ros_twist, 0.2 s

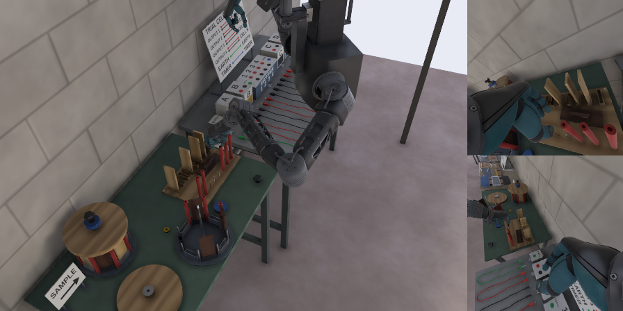R 252 -320 496, -38 28 -88, 92 6 -38, 13, tips 15 27 125, 15 66 126, 6 43 74, -10 40 66. L 477 68 193, 1 0 -100, -99 15 -1, 25, tips 15 -27 124, 24 -67 126, 6 -67 125, -10 -40 66. Base. Camera 669 1364 1434, -14 -69 -71, -97 25 -6

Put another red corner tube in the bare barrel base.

right_twist: {linear: {x: 0.000, y: 0.000, z: 0.000}, angular: {x: 0.00, y: 0.00, z: 0.00}}
right_gripper: {position: 0.013}
right_thumb: {thumb_x: 0.000, thumb_y: 0.000, thumb_z: 0.000}
right_index: {index_x: 0.000, index_y: 0.000, index_z: 0.000}
right_middle: {middle_x: 0.000, middle_y: 0.000, middle_z: 0.000}
right_ring: {ring_x: 0.000, ring_y: 0.000, ring_z: 0.000}
left_twist: {linear: {x: -0.052, y: -0.067, z: -0.097}, angular: {x: -0.01, y: 0.03, z: -0.18}}
left_gripper: {position: 0.025}
left_thumb: {thumb_x: 0.000, thumb_y: 0.000, thumb_z: 0.000}
left_index: {index_x: 0.000, index_y: 0.000, index_z: 0.000}
left_middle: {middle_x: 0.000, middle_y: 0.000, middle_z: 0.000}
left_ring: {ring_x: 0.000, ring_y: 0.000, ring_z: 0.000}
cmd_vel: {linear: {x: 0.000, y: 0.000}, angular: {z: 0.00}}
